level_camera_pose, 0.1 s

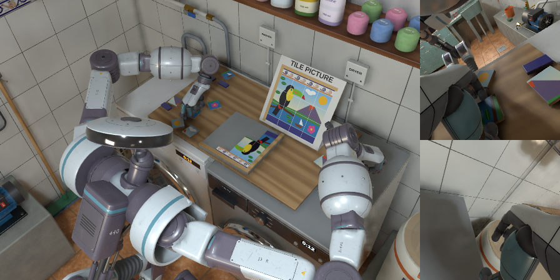R 434 1164 892, 1 100 0, 99 -1 12, 37, tips 23 18 142, 23 97 143, 9 54 93. L -181 1304 1388, -1 100 1, 63 0 78, 29, tips 23 -24 133, 25 -93 134, 9 -54 89. Base. Camera 1314, -6 73 68, 100 8 0
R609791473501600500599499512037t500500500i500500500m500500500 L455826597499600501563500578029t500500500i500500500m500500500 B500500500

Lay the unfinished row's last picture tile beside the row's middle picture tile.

R609791474501600500599499512037m500500499 L455826597498600500563501577014t502488499i502513498m500500496
